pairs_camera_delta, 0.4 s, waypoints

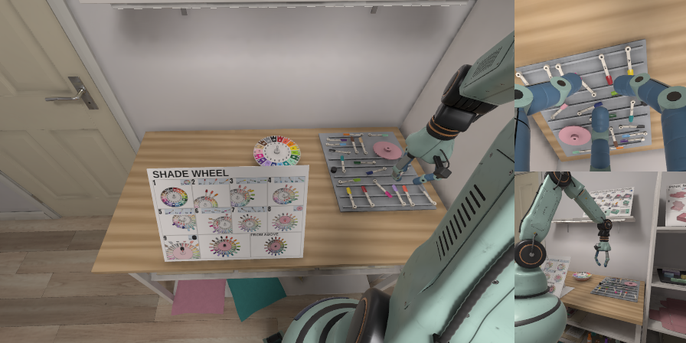R 396 8 634, -1 63 78, -76 -51 41, 33, tips 0 -28 147, 20 12 147, -20 12 147. Base. Camera 741, 0 -62 -78

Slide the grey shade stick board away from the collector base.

position x=+17 y=+14 z=+39 rotation rx=+0.3 ry=+9.7 rz=+11.7 grip=-19 thumb thumb_x=+0 thumb_y=+12 thumb_z=-2 index index_x=-11 index_y=-7 index_z=-5 middle middle_x=+11 middle_y=-7 middle_z=-5 | base forward=+0 left=+0 turn_left=+0.0
